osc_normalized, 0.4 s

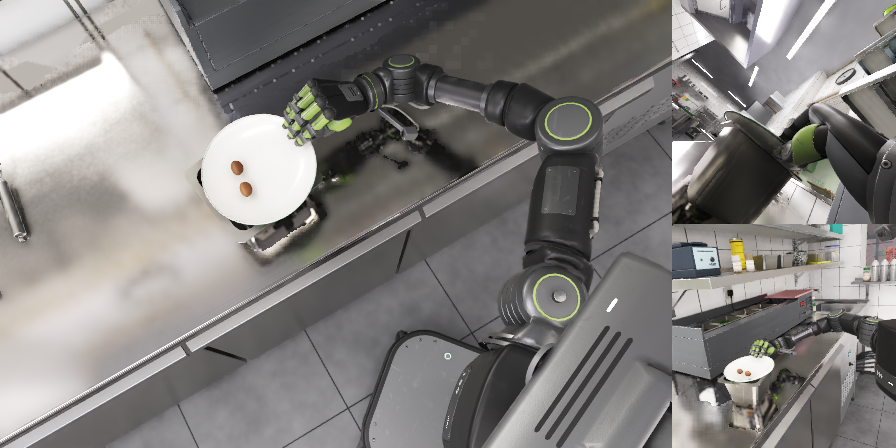R 483 -303 989, 57 74 -37, 23 30 93, 1, tips 16 39 113, 24 55 111, 7 58 114, -11 60 111, -28 57 99. Camera 250 39 1843, 14 -25 -96, -93 -36 -4

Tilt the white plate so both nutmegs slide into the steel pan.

[-0.004, -0.004, 0.058, 0.066, -0.058, 0.002, 1.00, 0.019, 0.096, -0.057, -0.006, -0.050, -0.022, -0.008, -0.045, -0.012, 0.000, -0.015, -0.010, -0.001, -0.009, 0.000]
